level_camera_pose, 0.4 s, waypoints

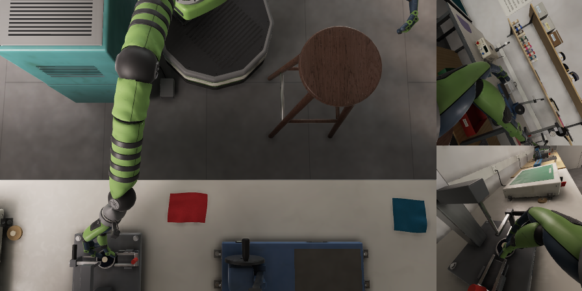R -356 1199 -204, 9 71 -70, -99 1 -12, 14, tips 17 19 147, 15 62 143, 6 34 74. L 468 981 497, -67 -7 -74, -74 -5 68, 118, tips 15 27 141, 23 -110 144, 6 -110 144. Camera 1278, 0 99 12, 100 0 0
R411800199509571430401501488014t500500500i500500500m500500500 L617745374433493426426495568118t500500500i500500500m500500500

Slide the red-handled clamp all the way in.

R432796201509571430401501488015t499500500i500502501m500500506
